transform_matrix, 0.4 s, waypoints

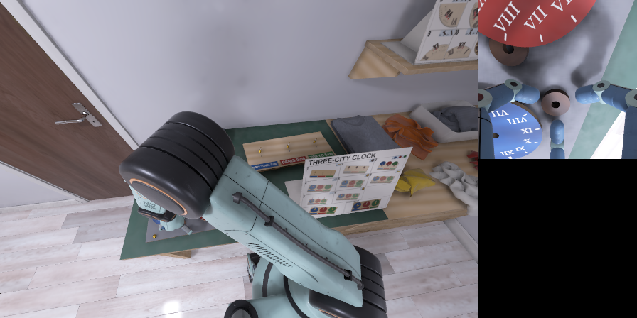R 224 422 18, 0 0 -100, -97 26 0, 47, tips 0 -31 132, 27 16 133, -27 16 132. Base. Head -7 56. Camera 40 201 733, 56 -7 -83, -13 -99 0
matrix: -0.262 -0.965 0.000 0.224 -0.965 0.262 -0.002 0.422 0.002 0.000 -1.000 0.018; gripper: 0.047; thumb: 0.000 -0.031 0.132; index: 0.027 0.016 0.133; middle: -0.027 0.016 0.132
base: 0.000 0.000 0.000
head: -0.128 0.973

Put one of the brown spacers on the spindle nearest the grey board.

matrix: -0.262 -0.965 0.000 0.224 -0.965 0.262 -0.002 0.423 0.002 -0.001 -1.000 0.006; thumb: 0.000 -0.032 0.133
